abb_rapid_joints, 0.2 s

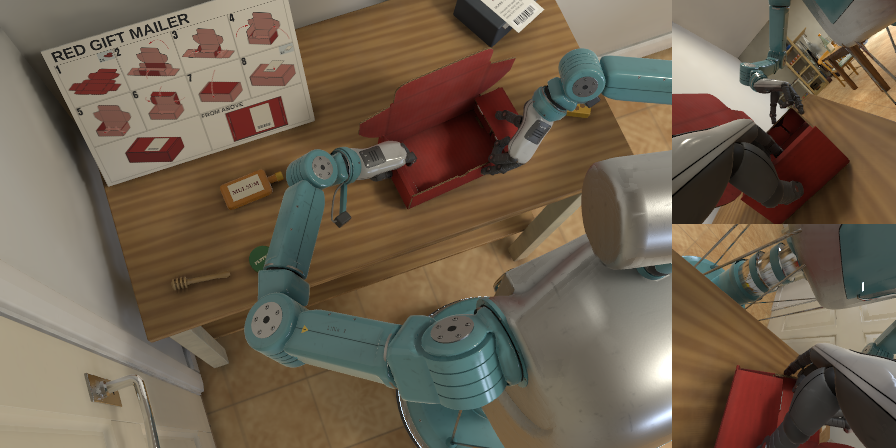R joints 53 42 -68 110 85 -60 -97, 401 -72 844, 44 31 -84, -74 66 -13, 69, tips 9 -14 121, 16 96 126, 6 44 74. L joints 45 42 -57 89 112 -53 -77, 443 106 826, 3 -39 -92, 1 92 -39, 17, tips 15 -25 125, 15 -69 126, 6 -44 67. Torso joints 298. Base. Camera 41 438 2139, 26 -13 -96, -42 -91 1
T_ROB_R: MoveAbsJ [53.4,42.5,-67.6,110.1,85.1,-59.8,-97.1], vmax, fine, tool0;
T_ROB_R: g_MoveTo 68.6;
T_ROB_R: Set_thumb [9.4,-13.7,121.0];
T_ROB_R: Set_index [15.5,95.8,125.9];
T_ROB_R: Set_middle [6.3,44.0,74.3];
T_ROB_L: MoveAbsJ [45.2,42.4,-57.2,88.8,111.5,-52.8,-77.2], vmax, fine, tool0;
T_ROB_L: g_MoveTo 16.8;
T_ROB_L: Set_thumb [15.1,-24.6,124.7];
T_ROB_L: Set_index [15.2,-68.9,125.5];
T_ROB_L: Set_middle [5.9,-43.8,67.0];
Set_torso [298.4];
Set_base [0.0,0.0,0.0];

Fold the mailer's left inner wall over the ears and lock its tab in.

T_ROB_R: MoveAbsJ [52.9,41.9,-67.6,108.1,87.2,-60.0,-98.7], vmax, fine, tool0;
T_ROB_R: g_MoveTo 53.6;
T_ROB_R: Set_thumb [20.4,-6.8,122.9];
T_ROB_R: Set_index [15.5,90.2,126.8];
T_ROB_R: Set_middle [6.4,44.0,73.8];
T_ROB_L: MoveAbsJ [44.8,40.2,-57.9,84.6,111.8,-54.2,-79.3], vmax, fine, tool0;
T_ROB_L: g_MoveTo 15.5;
T_ROB_L: Set_thumb [14.8,-25.4,124.5];
T_ROB_L: Set_index [14.7,-68.0,125.9];
T_ROB_L: Set_middle [6.0,-45.5,81.6];
Set_torso [296.9];
Set_base [-0.1,0.0,0.0];
